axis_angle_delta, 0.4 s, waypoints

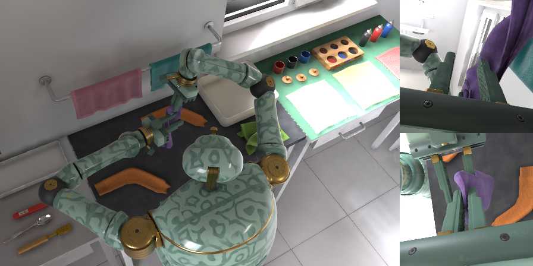R 468 -69 343, -5 34 -94, 99 14 -1, 7. L 454 -72 283, 14 -99 -5, 99 14 -1, 32. Base. Camera -289 329 1451, 46 -32 -83, -49 -87 6

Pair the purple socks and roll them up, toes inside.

right position: 0.5 0.1 -0.7; rotation: -0.06 -1.00 -0.03 0.7; gripper: 0.5
left position: 0.0 0.0 0.0; rotation: 0.19 -0.63 -0.75 0.1
base: 0.0 0.0 0.0
